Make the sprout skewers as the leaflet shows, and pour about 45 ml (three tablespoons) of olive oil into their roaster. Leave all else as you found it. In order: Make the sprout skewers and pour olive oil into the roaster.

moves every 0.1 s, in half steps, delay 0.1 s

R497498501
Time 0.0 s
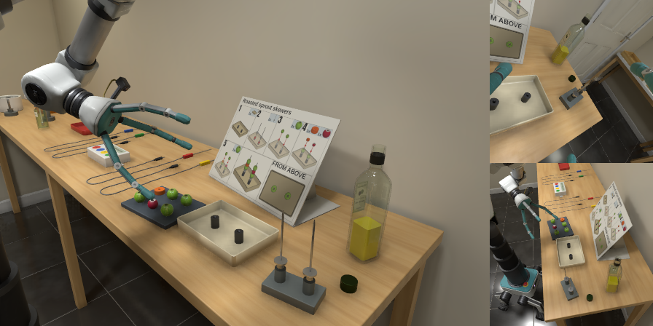C521 R465559412588544482488485402175t500404700i583548700m417548700e457464398

R501498498503502502500t500506500i495497500m505497500
R507496497508506502500t500512500i490494500m510494500e505482484
R519492493516510505500t500512500i490494500m510494500e505464468
R531488488524516507500t500511500i491495500m509495500e515452448
R545484483532522512500t500511500i490495500m510495500e539454416
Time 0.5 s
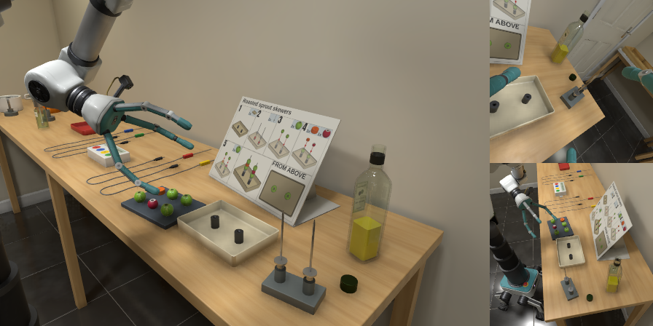C521 R467559412587546482485490402153t500417700i572541700m428541700e458462397

R557482479542526516500t500511500i491495500m509495500e559460386
R568480473549530520500t500511500i491495500m509495500e573466357
R572478469555534521500t500511500i491494500m509494500
R575476468557536523500t500511500i491494500m509494500
R576476467558538521500t500511500i490494500m510494500
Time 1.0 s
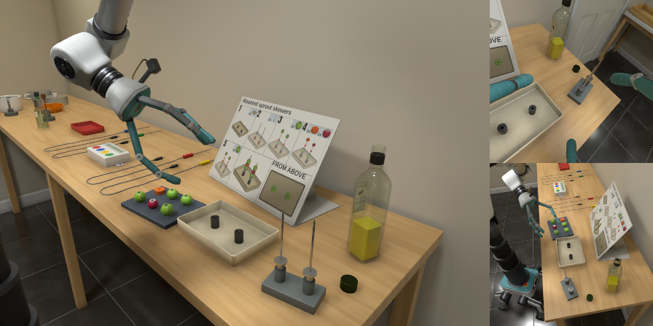C521 R479557407577562482466516407117t500436700i557533700m443533700e468454375

R578476468558538521500t500511500i490495500m510495500e561520307
R578476468558538521500t500511500i490495500m510495500
R578476468558536521500t500512500i490494500m510494500
R578476468558536521500t500512500i490494500m510494500
R576476467558536521500t500512500i490494500m510494500
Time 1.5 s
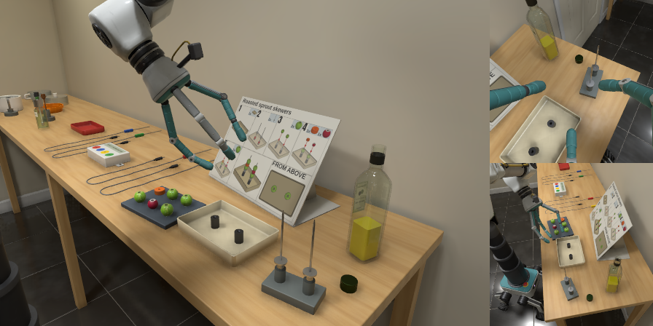C521 R494554401562578492440541431080t500455700i541524700m459524700e479457337

R576478467558536521500t500512500i489494500m511494500
R575480466555536522500t500506500i489494500m511494500
R572482466553534520500t500506500i495497500m505497500
R563482470548532517500t500502499
R553484474543526514500t500509498i492495498m508495498e473552397
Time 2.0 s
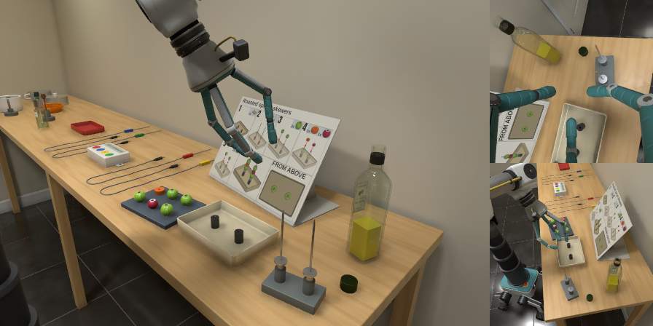C521 R508550395550586510420550467049t500470700i527516700m473516700e479468305

R540488480533520511500t500501500i498499500m502499500e476538424
R529490487524514507500
R518494494515510507500
R508496498
hold
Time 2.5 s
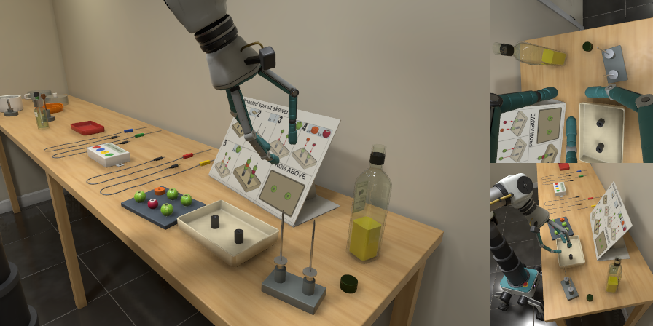C521 R516549392545587521414548487044t500472700i525514700m475514700e475475290

hold
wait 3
R495496504
R492496505
hold
hold
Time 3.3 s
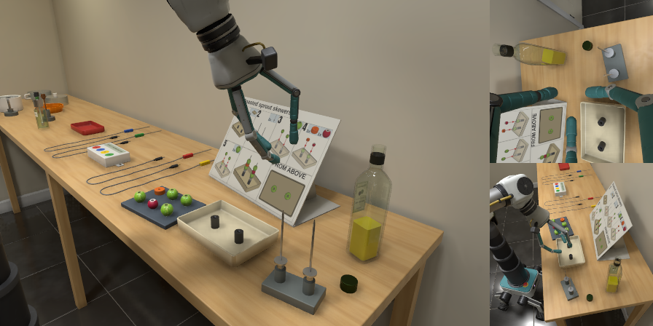C521 R516549392545587521413548488045t500472700i525514700m475514700e475475290

R496496502
R497496501
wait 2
R498504499498502503500
R502512497497504510500
R504524493493508519500
R509534489491512527500
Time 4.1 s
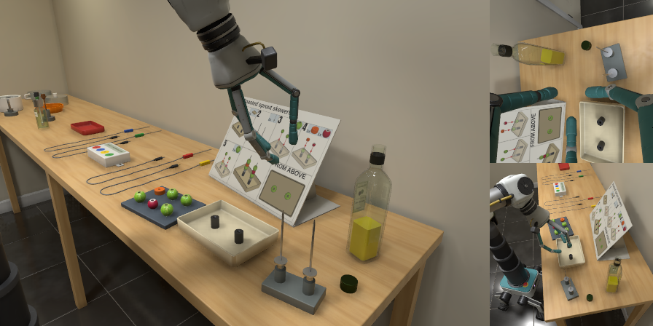C521 R516549392544588520412546488045t500472700i525514700m475514700e476476290

R512546484489516538500
R515554479486518546500
R516560477484520549500
R518560478484520549500
R514556481487518544500
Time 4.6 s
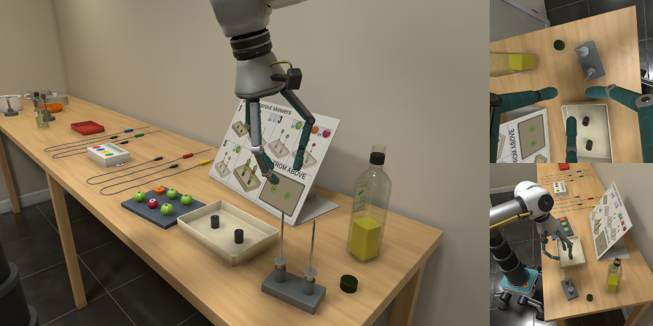C521 R517559388522597509403522495045t500472700i525515700m475514700e480480296

R512546484489516538500
R508536486492512528500
R503524490493508519500
R500514496
hold
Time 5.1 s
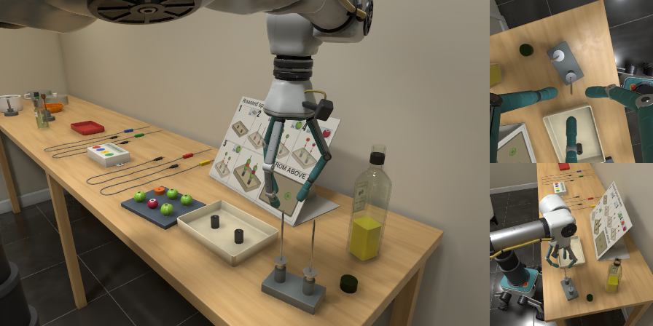C521 R518569384497600501400497505045t500472700i525515700m475514700e485485302

R497500501499502502500
hold
hold
hold
R499510502
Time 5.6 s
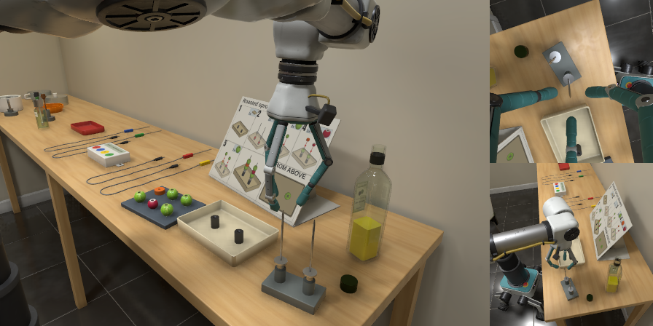C521 R518570383495600500400495506045t500472700i525515700m475514700e485486303

R499528502e501508498
R499552502
R499572502
R499590502
R500600500
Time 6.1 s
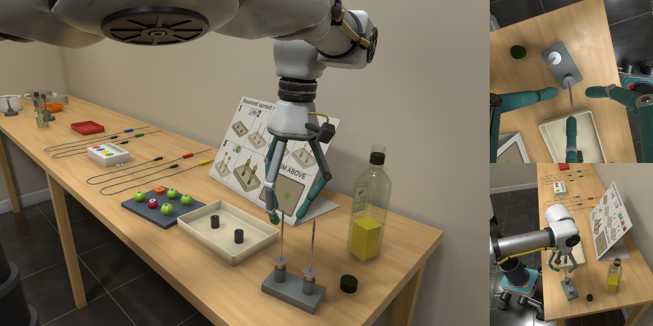C521 R519578384495600500400495506045t500472700i525515700m475514700e486488304

R500602500
R499596502
R497582501
R497566501
R496550500
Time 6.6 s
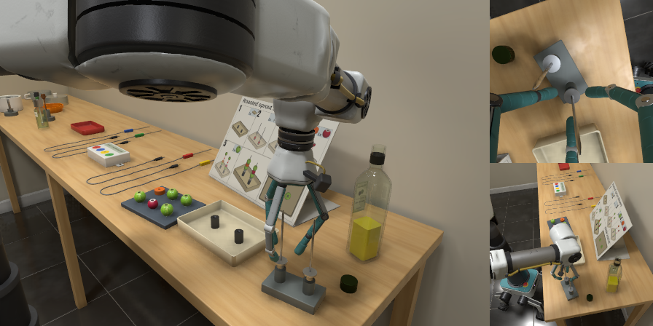C521 R519597384495600500400495506045t500472700i525515700m475514700e488497306

R496536502
R497522501
hold
hold
Rt500503500i497498500m503498500
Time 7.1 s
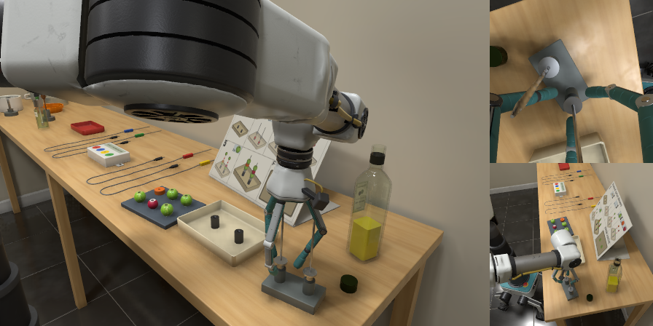C521 R519604383495600500400495506045t500472700i525515700m475514700e489501307

Rt500508500i492495500m508495500
R496498502t500512500i489494500m511494500
Rt500512500i489494500m511494500
Rt500504499i498499499m502499499
Rt500503498i494497497m506497497
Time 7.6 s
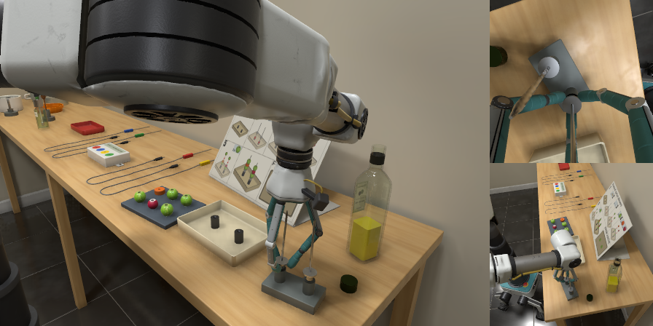C521 R519604384495600500400495506018t500485700i513508700m486508700e489501307

Rt500506497i490494495m510494495
Rt500508497i487493495m513493495
hold
Rt500506499i490494497m510494497
Rt500506499
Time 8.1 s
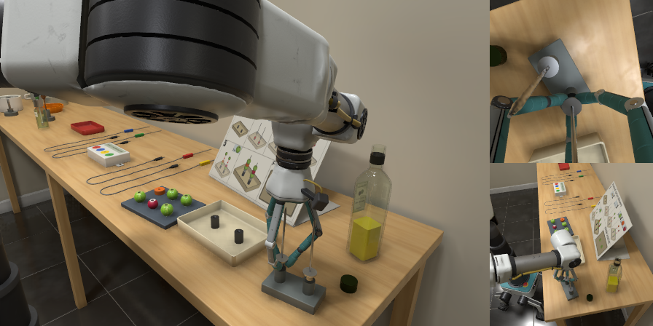C521 R519604384495600500400495506011t500488698i510506698m490506698e489501307

hold
Rt500506498m511495496
hold
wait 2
R497482501e498488496
R496464502
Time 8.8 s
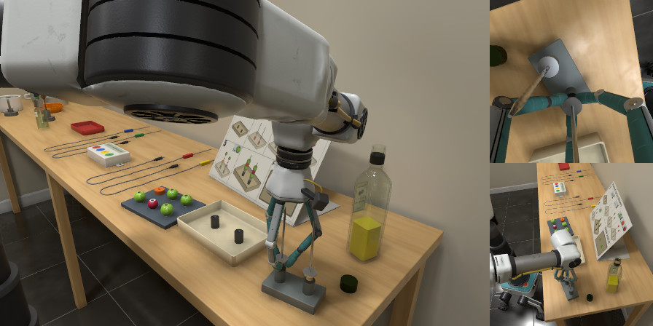C521 R519604384495600500400495506010t500489698i510506698m490506698e489501307

R491442511501498498500i489495496
R482430526500496500500
R462444554500490500500
R443466582500486500500
R431488603500484500500
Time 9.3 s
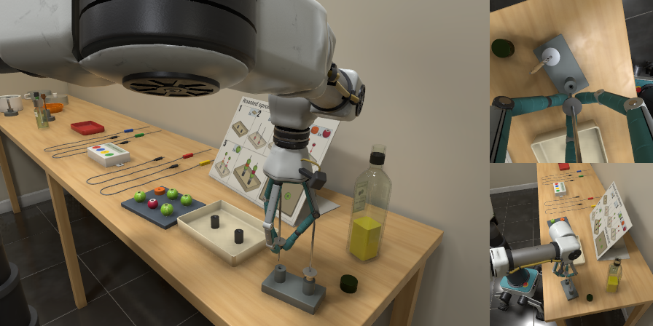C521 R517595387495600501400495504010t500489698i510506698m490506698e488496308

R425500611500482500500
R423504612500482500500e517498595
R422504614500482500500
R422504614500482500500
R422504614500482500500
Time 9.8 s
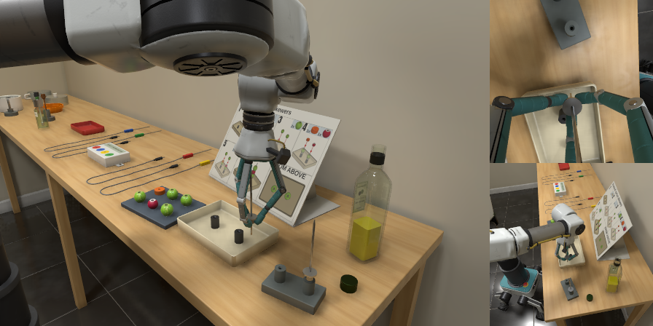C521 R503594408495600500400495492010t500489698i510506698m490506698e492494325

R423506612500480500500
R424504610502482501500
R429506602503482499500
R439506589503486499500
R455514562501490498500i488496496
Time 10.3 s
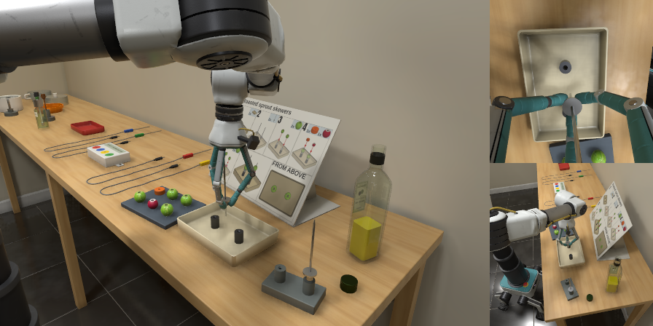C521 R489595430495600499402495480010t500489698i510506698m490506698e492496346

R472520539500494500500
R487518518
hold
hold
hold
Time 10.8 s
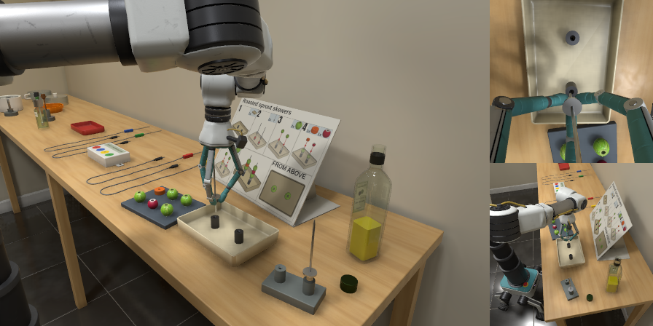C521 R483599438495600499403495475010t500489698i510506698m490506698e491499354

hold
R495506501
R493514500498500499500
R493520500
R495524501
R496526502t500505499m512496496
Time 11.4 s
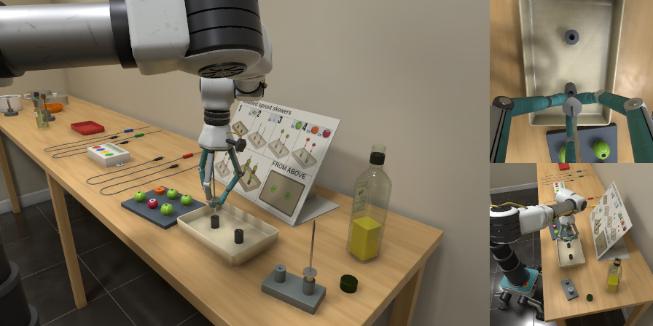C521 R483601438495600498403495475010t500489698i510506698m490506698e491500355

R497528501
R497530501
R497528501t500503499i491496497m509497497
R497520501t500501499i497499499m503499499e500510504
Rt500499500i501500500m499500500e500504504
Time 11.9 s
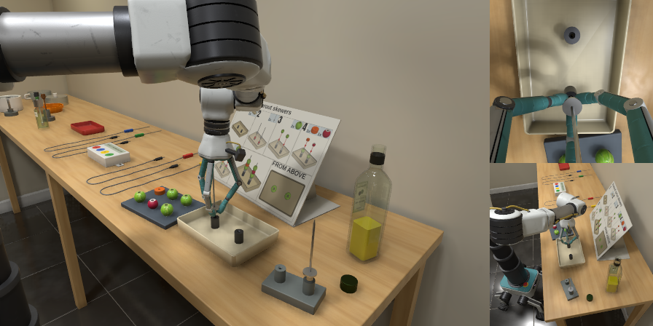C521 R483607438495600498403495475010t500489698i510506698m490506698e491503356

Rt500499500i501501500m499501500
Rt500498500i501501500m499501500
Rt500497500i502501500m498501500
Rt500494500i505503500m495503500
Rt500489501i510506501m490505501
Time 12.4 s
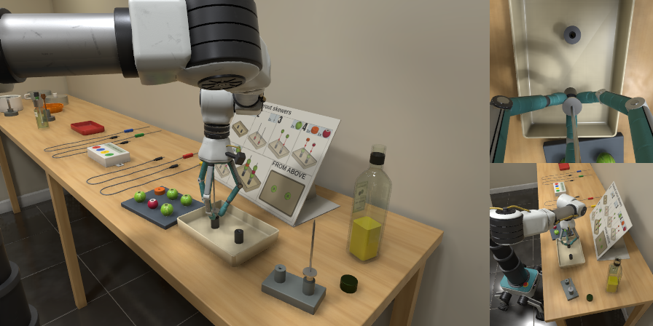C521 R483608438495600498403495475016t500486698i512507698m488507698e491503356

Rt500490501i509505501m491505501
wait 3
Ri501500500
Rt500499500
hold
hold
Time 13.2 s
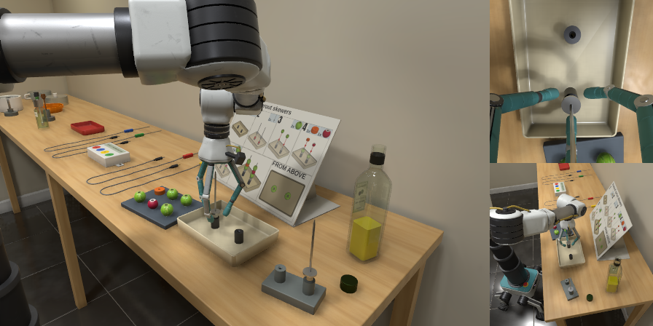C521 R483608438495600498403495475040t500473699i523513699m477513699e491503356

hold
R497482501t500498500i502501500m498501500
R497462501
R497432501m498501500
R497410501
R497386501
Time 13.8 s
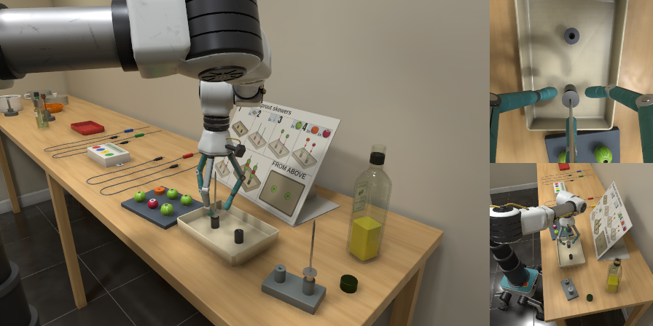C521 R483602438496600498403495475045t500471699i525514700m475514699e491501355

R497372501
R501364494
R509366485500504500500e492428467
R529388459500510500500e495442446
R550416432500516500500
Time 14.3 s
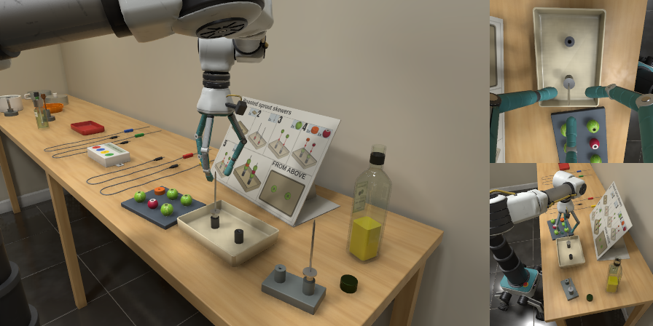C521 R484577436496600499403496476045t500471699i525514700m475514699e490488351

R569452409499522502500
R578476395499524502500
R581492393499526502500
R582498391500526500500
R582498391498526499500
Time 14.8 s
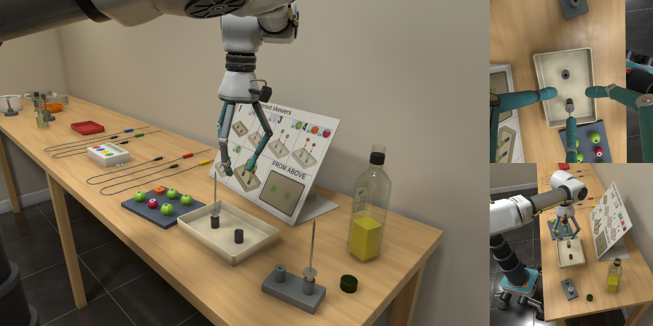C521 R498569418495600500401495491045t500471699i525514700m475514699e490483333

R582498391498526499500e489508407
R582498391498526499500e486508412
R582500391500528500500e484510415
R582500391500528500500e481512419
R581500393500526500500e482514429
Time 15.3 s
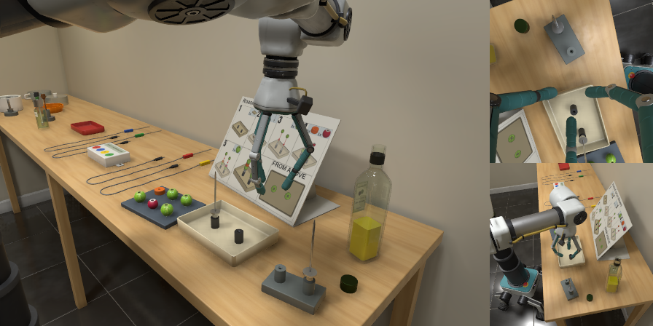C521 R515569396495600501401495509045t500471699i525514700m475514699e488485315

R575500400498524499500e482510437
R566500411498520499500
R551498431498516499500
R537498450498512499500
R520498470
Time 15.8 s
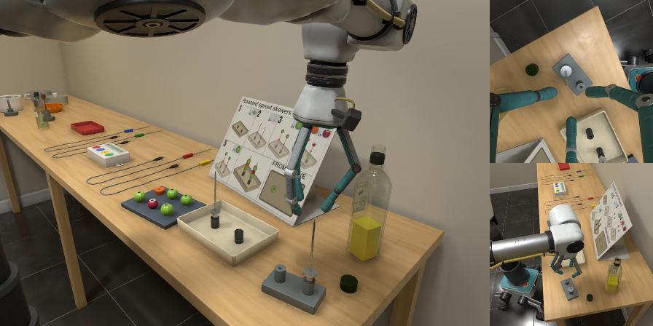C521 R529570378495600502403494524045t500471699i525514700m475514699e485487303

hold
hold
hold
hold
R496510502
R496528502
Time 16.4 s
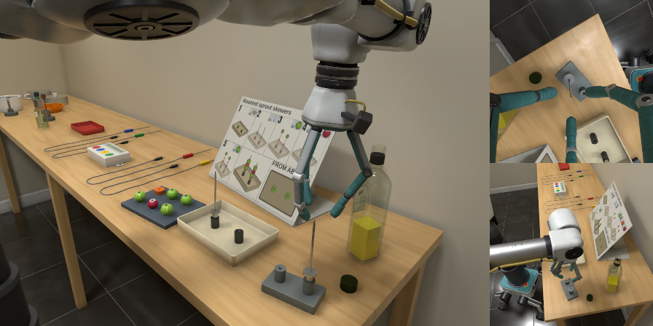C521 R531570375495600501404495526045t500471699i525514700m475514699e485487301

R499552502
R499572502
R499590502
R497600501
R497600501
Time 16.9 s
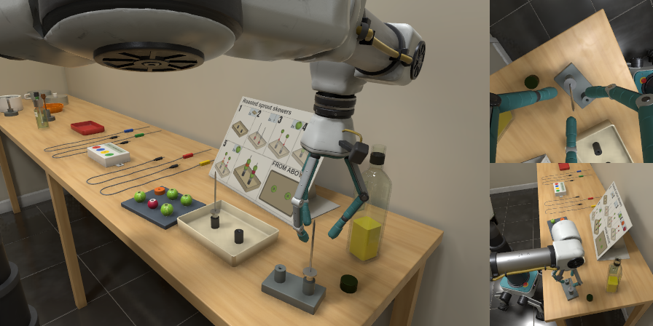C521 R531582375495600501404495526045t500471699i525514700m475514699e486492302

R497596501
R497582501
R497566501e505528508
R497548501
R497536501
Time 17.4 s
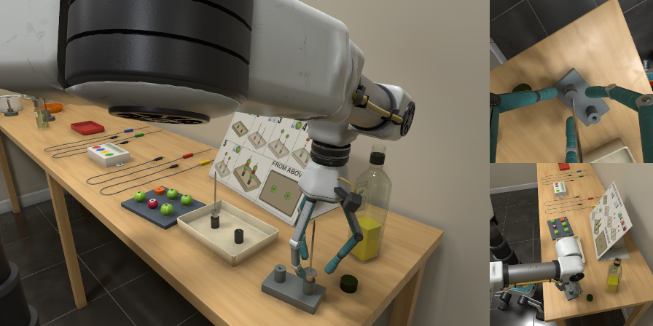C521 R531600375495600501404495526045t500471699i525514700m475514699e487500304

R496522502
hold
hold
R497498501t500502500i497499500m502499500
Rt500507500i493496500m507496500
Rt500511500i490494500m510494500
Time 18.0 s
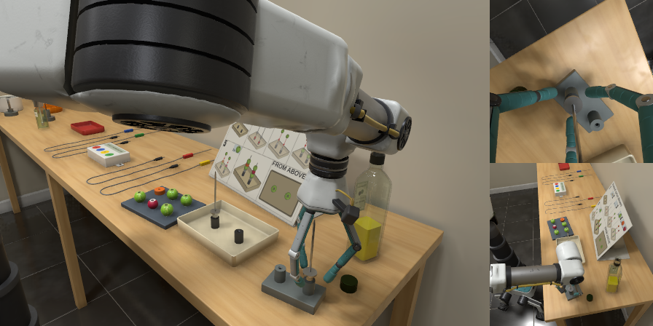C521 R531604375495600501404495526044t500472699i524514700m475514699e488502305

Rt500511500i490494500m510494500
Rt500511500i490494500m510494500
Rt500501500i497499499m502499499
Rt500502498i494497497m505497497
Rt500505497i490495495m509495495
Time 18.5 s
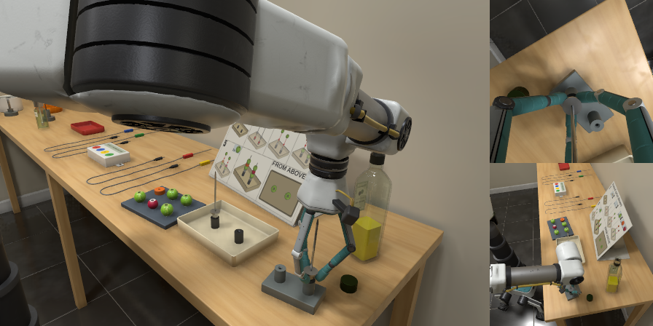C521 R531604375495600501404495526014t500486699i511507700m488507700e488502305

Rt500507498i490494496m511494496
Rt500507498i489494496m511494496
hold
hold
hold
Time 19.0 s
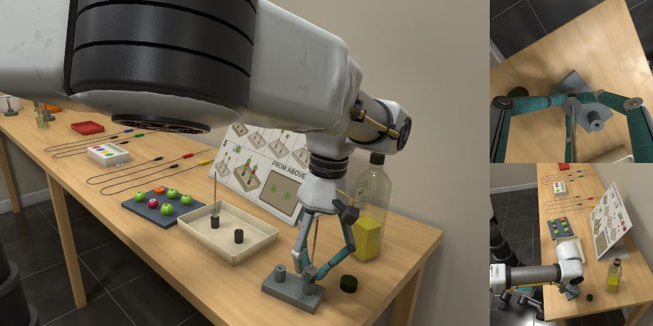C521 R531604375495600501404495526010t500488697i510505698m490506698e488502305

hold
R499496502
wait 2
R499480502
R496462502
R490440513501498498500
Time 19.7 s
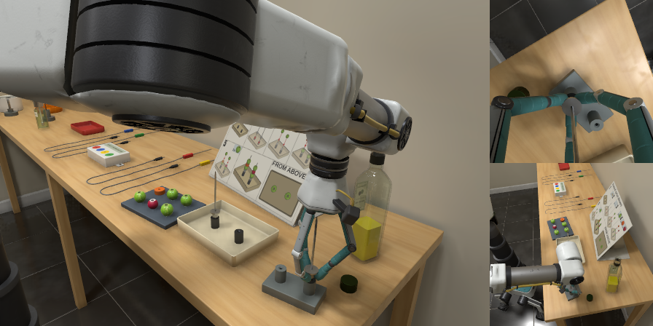C521 R532604375495600501404495526010t500488697i510505698m490505698e488502305

R476430528500494500500i488495496m511495497
R458444558500486500500
R438468584500478500500
R425492604500474500500
R420500613500472500500e519494572
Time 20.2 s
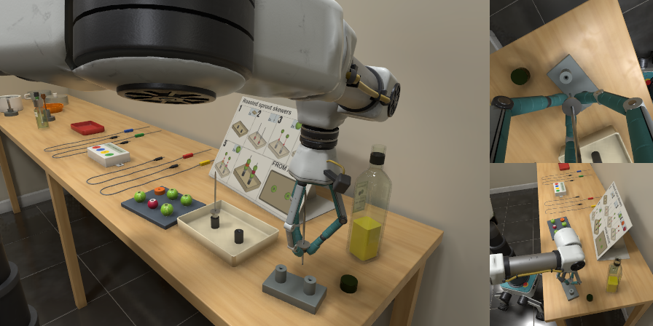C521 R527594382495600501402495520010t500488697i510505698m490505698e488497307

R417504614500472500500m512496496
R416506615500470500500
R416506615500470500500
R417506614500470500500
R423506603502474501500
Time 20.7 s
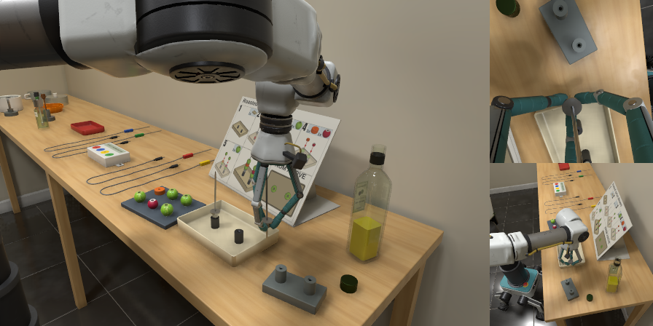C521 R511595404495600500400495500010t500488697i510505698m490506698e492496323

R432508590502478501500
R452514564502484501500
R469520540
R484518518t500505499i488496496
R490510508500498500500
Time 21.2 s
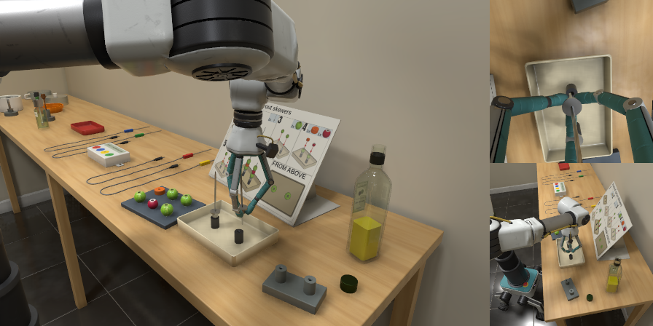C521 R500597421495600499401495486010t500488697i510505698m490506698e493498337

hold
hold
R497498501
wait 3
R496506500i487497495m512496495
R494514499499500502500
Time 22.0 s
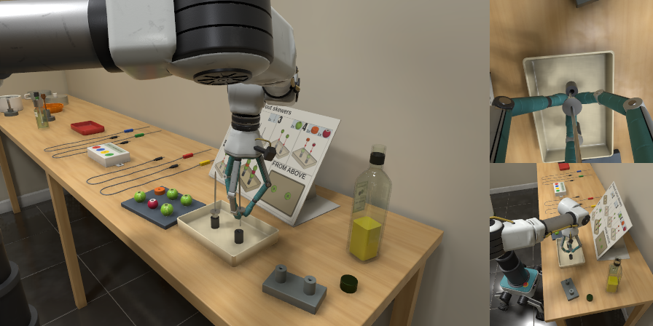C521 R499599422495600499401495485010t500489698i510506698m490506698e493499338

R494522499m513496495
R496524500t500504499
R497526501
R497528501e501512510
R497530501
